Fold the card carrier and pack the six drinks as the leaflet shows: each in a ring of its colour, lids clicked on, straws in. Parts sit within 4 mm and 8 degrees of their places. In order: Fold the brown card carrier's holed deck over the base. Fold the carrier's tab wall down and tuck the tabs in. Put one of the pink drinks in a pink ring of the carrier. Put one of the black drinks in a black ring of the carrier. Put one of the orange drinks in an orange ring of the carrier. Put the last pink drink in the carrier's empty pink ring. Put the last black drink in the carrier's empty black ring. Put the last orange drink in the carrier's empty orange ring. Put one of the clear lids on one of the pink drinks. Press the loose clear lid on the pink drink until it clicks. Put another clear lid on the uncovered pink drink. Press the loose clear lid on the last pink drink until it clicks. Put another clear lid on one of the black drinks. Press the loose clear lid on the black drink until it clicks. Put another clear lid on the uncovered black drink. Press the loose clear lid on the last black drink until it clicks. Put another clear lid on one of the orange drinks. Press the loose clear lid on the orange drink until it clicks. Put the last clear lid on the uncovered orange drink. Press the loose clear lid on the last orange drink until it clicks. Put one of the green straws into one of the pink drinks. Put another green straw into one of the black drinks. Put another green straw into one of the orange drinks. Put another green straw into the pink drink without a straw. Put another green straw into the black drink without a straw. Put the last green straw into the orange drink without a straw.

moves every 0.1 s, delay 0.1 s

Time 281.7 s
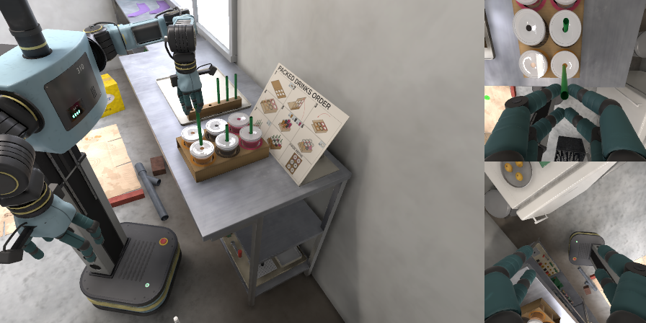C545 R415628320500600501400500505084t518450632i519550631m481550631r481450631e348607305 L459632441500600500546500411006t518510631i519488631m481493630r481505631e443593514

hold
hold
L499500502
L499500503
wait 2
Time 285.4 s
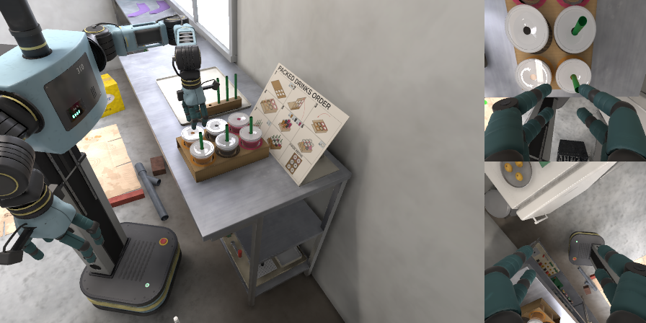C545 R415628320500600501400500505084t518450632i519550631m481550631r481450631e348607305 L461648454501600499544499410034t518525631i519475631m481476631r481525631e435601529

L505499572
L505500573
L505500573501499500500
L505500573
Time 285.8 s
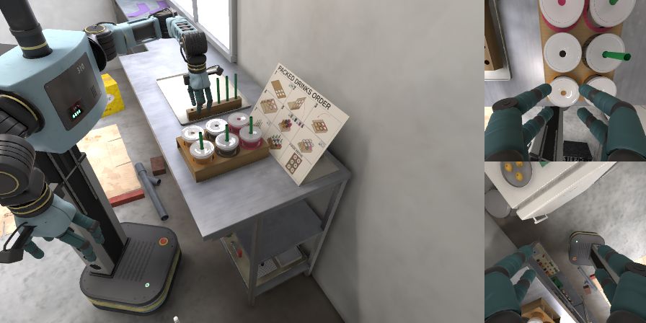C545 R415628320500600501400500505084t518450632i519550631m481550631r481450631e348607305 L463647476500600498544498410034t518525631i519475631m481475631r481525631e421602544

L505500573
L506500573
L506500573
L506500573
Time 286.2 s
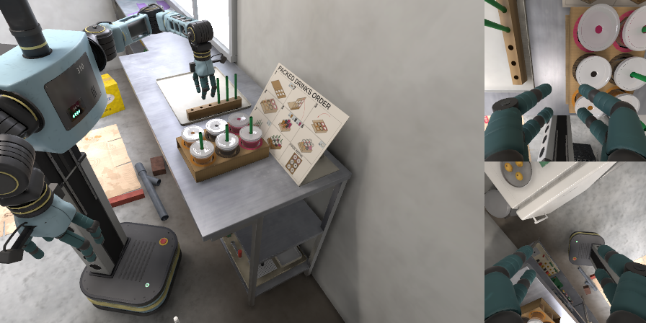C545 R415628320500600501400500505084t518450632i519550631m481550631r481450631e348607305 L465647499501600499545498411034t518525631i519475631m481475631r481525631e407601552

L505500573
L505500572
L505500570
L505501564502499500500
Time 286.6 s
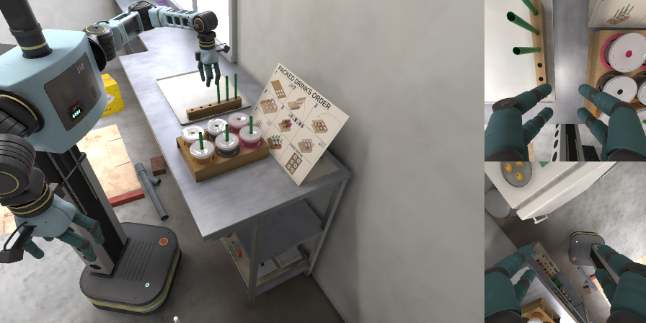C545 R415628320500600501400500505084t518450632i519550631m481550631r481450631e348607305 L467648521500600499545499411034t518525631i519475631m481475631r481525631e397600555

L504506549
L502511532
L500511517501500500500
hold
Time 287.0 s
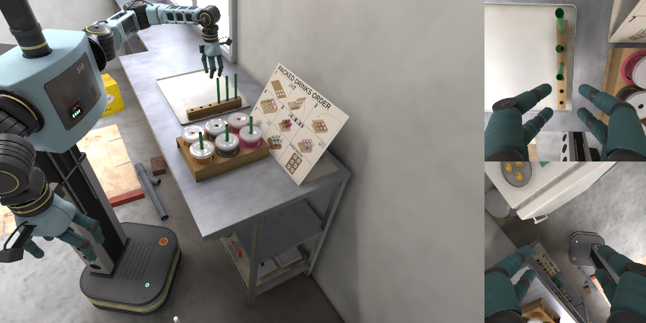C545 R415628320500600500400500505084t518450632i519550631m481550631r481450631e348607305 L468650537500600500546500411034t518525631i519475631m481475631r481525631e394600556

hold
hold
L499500500
hold
hold
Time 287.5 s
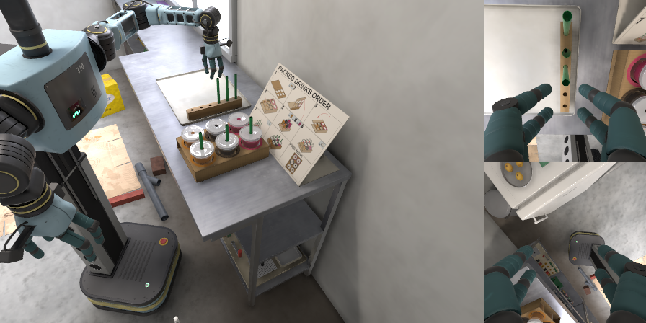C545 R415628320500600500400500505084t518450632i519550631m481550631r481450631e348607305 L469651538500600500545500411034t518525631i519475631m481475631r481525631e394600556

hold
L499500499
L499499498
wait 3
L499500500
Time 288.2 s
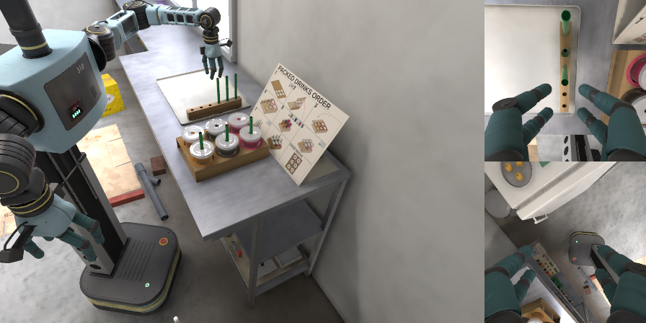C545 R415628320500600500400500505084t518450632i519550631m481550631r481450631e348607305 L469651537500600500545500411034t518525631i519475631m481475631r481525631e394600556

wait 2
L499510501t500495500i500505500m500505500r500495500
L499519501
L499527501t500495500i500505500m500505500r500495500
L499527500t500495500i500505500m500505500r500495500
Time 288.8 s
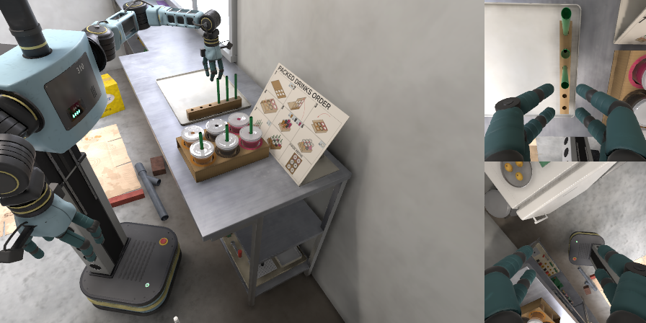C545 R415628320500600500400500505084t518450632i519550631m481550631r481450631e348607305 L469656538500600500545500411025t518520631i519479631m481479631r481521631e394600556

L499520500t500495500i500505500m500505500r500495500
L499511500500501500500t500495500i500505500m500505500r500495500
Lt500495500i500505500m500505500r500495500
Lt500495500i500505500m500505500r500495500
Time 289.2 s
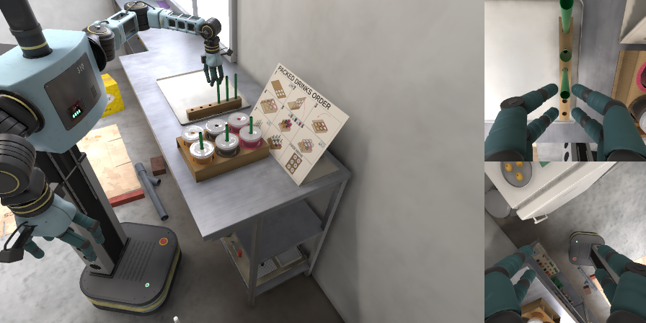C545 R415628320500600500400500505084t518450632i519550631m481550631r481450631e348607305 L469661538500600500545500411014t518514631i519484631m481485631r481515631e395601556

L499500500500501500500t500495500i500505500m500505500r500495500
Lt500495500i500505500m500505500r500495500
L499499500500501500500t500500499i500500499m500505500r500495500
L499500500500501500500t500501499i500500499m500505500r500495500
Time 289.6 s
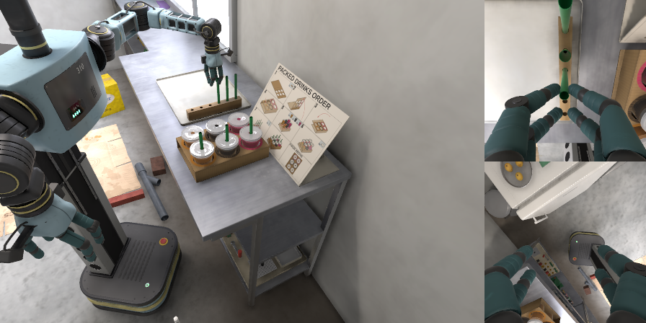C545 R415628320500600500400500505084t518450632i519550631m481550631r481450631e348607305 L469661538500600500544500410009t518511632i519486632m481490631r481510631e395601556

Lm500505500r500495500
Lt500498499i500503499m500501499r500498499
Lt500496499i500506498m500503498r500496498
hold
hold
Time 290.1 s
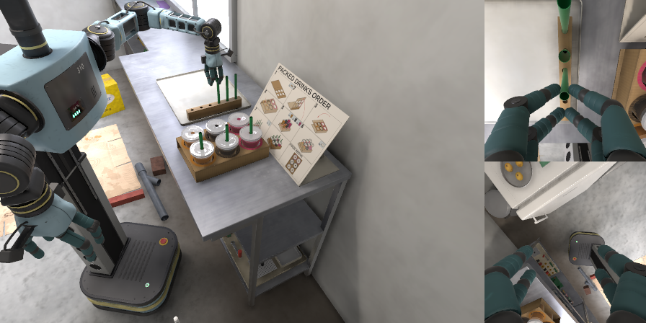C545 R415628320500600500400500505084t518450632i519550631m481550631r481450631e348607305 L469661538500600500544500410008t518511631i519487631m481493630r481506631e395601556

L499489500
L499477500
L499459500
L500445498
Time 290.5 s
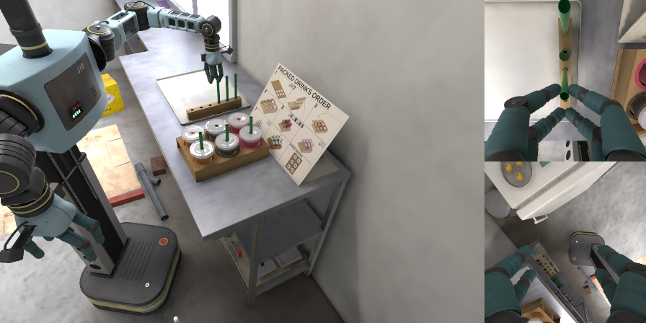C545 R415628320500600500400500505084t518450632i519550631m481550631r481450631e348607305 L469655538500600500544500410007t518511631i519487631m481493630r481506631e394600556

L503437490
L508437479
Re500500499 L516449463e535495489
L523465449e544494484
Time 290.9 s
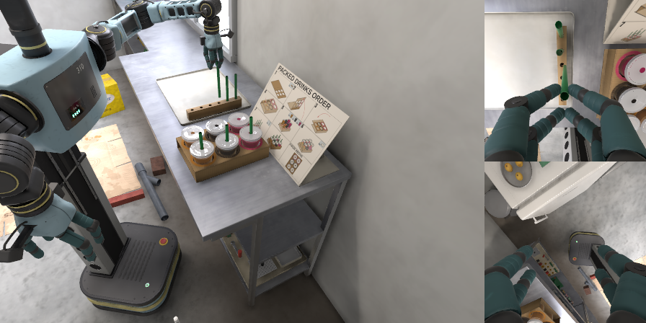C545 R415628320500600500400500505084t518450632i519550631m481550631r481450631e348607305 L471637532500600500543500410007t518511631i519488631m481493630r481506631e400599555

L528480439500499500500t500497499i500506498m500504498r500496498e549493479
L530490434
L530495432
L530498432500499500500
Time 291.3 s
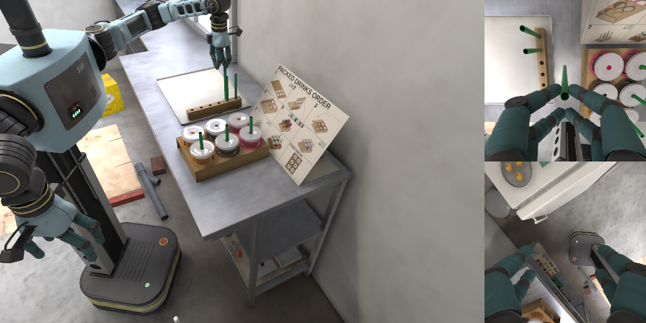C545 R415628320500600500400500505084t518450632i519550631m481550631r481450631e348607305 L481632513500600500544500410007t518511631i519488631m481493630r481506630e416598547

L529499434
L527500437
L522500448499499499500
L517500460
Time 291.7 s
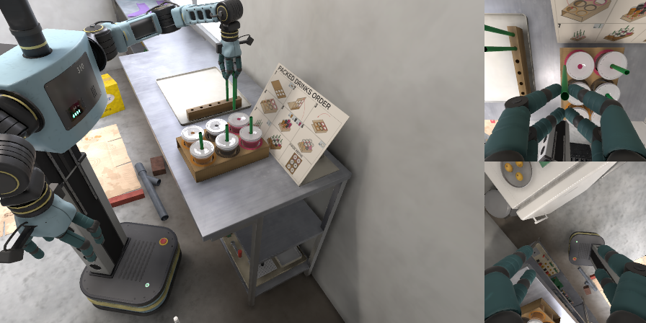C545 R415628320500600500400500505084t518450632i519550631m481550631r481450631e348607305 L490632493499600500545501411006t518511631i519488631m481493630r481506630e430597536

L510499476
hold
hold
hold
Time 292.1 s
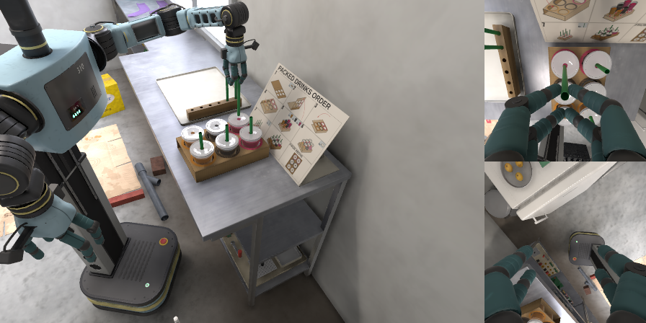C545 R415628320500600501400500505084t518450632i519550631m481550631r481450631e348607305 L492632487500600500545500411006t518511631i519488631m481493630r481506630e433597532

hold
hold
L499504500
L499509500
L499517501
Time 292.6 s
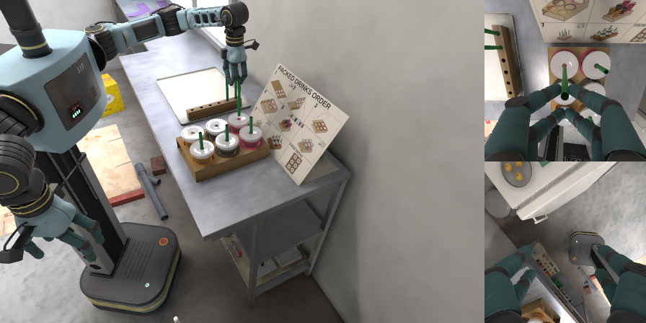C545 R415628320500600501400500505084t518450632i519550631m481550631r481450631e348607305 L493632487500600500545500411006t518511631i519488631m481493630r481506630e433597532

L499525501
L498537501
L498547501
L498552502
